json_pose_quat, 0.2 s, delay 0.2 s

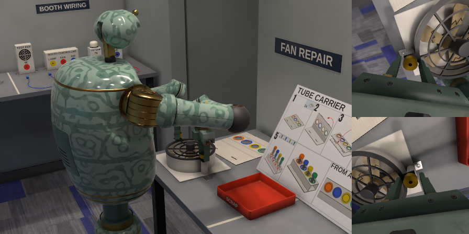R 386 -19 88, 0 1 -100, -19 -98 -1, 47. L 405 226 90, 0 0 -100, -57 -82 0, 47. Base. Camera -536 -1469 911, 45 82 -36, 87 -50 -4
{"right": {"position": [0.386, -0.019, 0.088], "rotation": [0.003, -0.995, 0.097, 0.002], "gripper": 0.047}, "left": {"position": [0.405, 0.226, 0.090], "rotation": [0.001, -0.954, 0.299, -0.001], "gripper": 0.047}, "base": [0.000, 0.000, 0.000]}

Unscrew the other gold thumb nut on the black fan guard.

{"right": {"position": [0.386, -0.020, 0.089], "rotation": [0.002, -0.900, 0.436, 0.004], "gripper": 0.007}, "left": {"rotation": [0.000, -0.790, 0.613, -0.001], "gripper": 0.007}}
